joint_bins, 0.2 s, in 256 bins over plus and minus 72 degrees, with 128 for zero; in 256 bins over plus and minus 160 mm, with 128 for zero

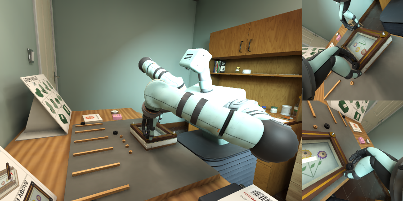R joints 145 37 -93 119 -116 129 -59, 411 -43 896, 0 0 -100, 46 -89 0, 34, tips 13 16 105, 21 63 105, 5 63 106. L joints 94 67 -50 104 -90 90 116, 523 120 896, 0 0 -100, 9 100 0, 34, tips 13 -16 104, 20 -63 105, 5 -63 105. Torso joints 86. Base. Camera 749 594 1131, -43 -88 -19, -90 43 5

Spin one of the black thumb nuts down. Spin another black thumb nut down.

128 128 128 128 128 128 128 86 128 134 128 127 124 128 128 123 128 128 128 128 128 128 128 128 90 128 124 128 128 132 128 128 132 128 128 128 128 128
